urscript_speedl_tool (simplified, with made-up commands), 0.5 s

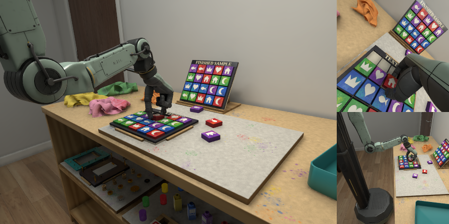R -61 292 825, -11 97 -20, 68 21 70, 25, tips 20 26 148, 19 86 150, 8 53 80, -14 50 72. Base. Camera 348, -2 33 94, 100 5 0

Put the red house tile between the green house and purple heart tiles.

speedl(in_tool([0.000, 0.001, 0.007, 0.00, 0.00, 0.00]), a=5)
rq_move(234)
set_thumb([-0.001, -0.003, 0.002])
set_index([-0.001, 0.005, 0.001])
set_middle([0.000, 0.000, 0.000])
set_ring([0.000, 0.000, 0.000])
set_base([0.000, 0.000, 0.000])
